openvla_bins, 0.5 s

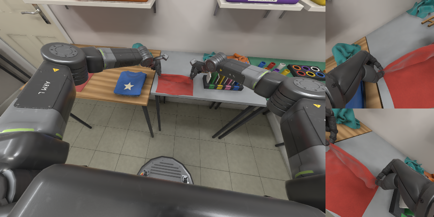R 192 -213 724, -20 49 85, -7 -87 48, 0, tips 15 38 125, 17 51 125, 6 45 63, -10 43 56, -22 42 51. L -21 -236 736, 22 53 82, -14 85 -52, 0, tips 16 -39 123, 17 -54 124, 7 -45 63, -10 -43 56, -22 -42 51. Base. Head 8 54. Camera 556, -1 -53 -85

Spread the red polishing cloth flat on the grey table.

125 147 115 120 127 129 0 128 128 128 128 128 128 128 128 128 128 128 128 128 128 128 126 142 114 120 128 128 0 128 128 128 128 128 128 128 128 128 128 128 128 128 128 128 128 128 128 128 128
